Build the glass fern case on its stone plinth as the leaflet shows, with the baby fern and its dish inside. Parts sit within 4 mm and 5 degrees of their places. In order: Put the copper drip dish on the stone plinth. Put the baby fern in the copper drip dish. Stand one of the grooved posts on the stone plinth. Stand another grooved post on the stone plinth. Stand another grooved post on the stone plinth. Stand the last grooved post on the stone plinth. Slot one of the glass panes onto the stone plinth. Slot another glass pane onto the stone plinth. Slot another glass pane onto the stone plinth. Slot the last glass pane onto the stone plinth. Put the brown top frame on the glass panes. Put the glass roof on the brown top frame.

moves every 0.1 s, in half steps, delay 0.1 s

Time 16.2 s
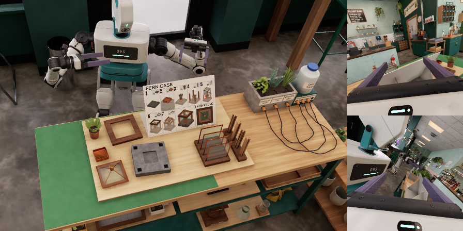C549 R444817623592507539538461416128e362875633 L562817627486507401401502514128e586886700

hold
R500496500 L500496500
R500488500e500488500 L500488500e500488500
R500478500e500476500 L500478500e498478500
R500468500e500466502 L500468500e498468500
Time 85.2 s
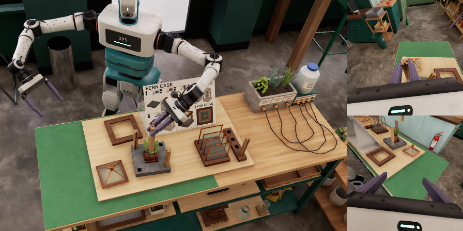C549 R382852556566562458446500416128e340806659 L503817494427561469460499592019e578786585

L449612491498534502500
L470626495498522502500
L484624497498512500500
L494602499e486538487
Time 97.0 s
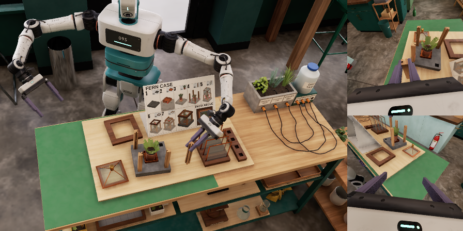C549 R382852556566562458446500416128e340806659 L552851508435564459447501585019e599799610

L413478568500530502500
L415480570500528500500
L419478571500526500500
L422482572502524500500
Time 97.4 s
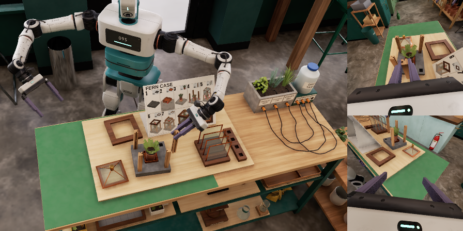C549 R382852556566562458446500416128e340806659 L533846523428563473466501594019e601799614

L431498567502522502500
L441518557502518502500
L466534533500510500500
L490540512500504500500
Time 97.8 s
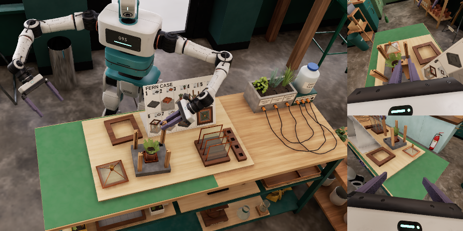C549 R382852556566562458446500416128e340806659 L521849534425563483478500598019e601799615

L500530502
L502514498
L500504498
hold
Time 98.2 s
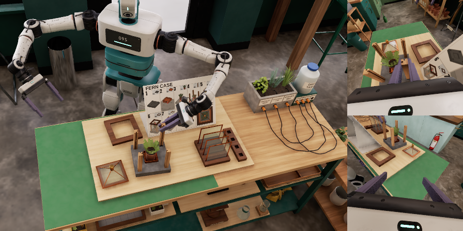C549 R382852556566562458446500416128e340806659 L521853535424563483478500598019e601800614

L500500500
L500500500
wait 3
L500502500
L500504498
L500506498
L500506500
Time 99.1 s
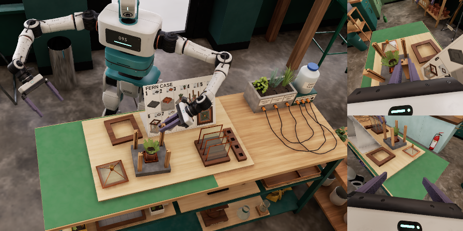C549 R382852556566562458446500416128e340806659 L521854534424563483478500598019e601800614

L502506502
L502508502
L500510500
L500512500
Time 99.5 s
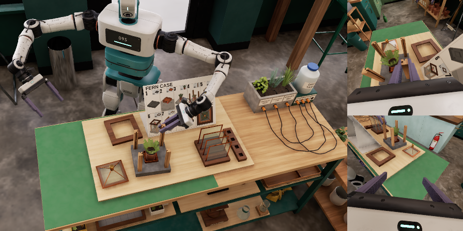C549 R382852556566562458446500416128e340806659 L521856534424563483478500598019e601800614

L500512500
L500512500
L500512500
L500512500
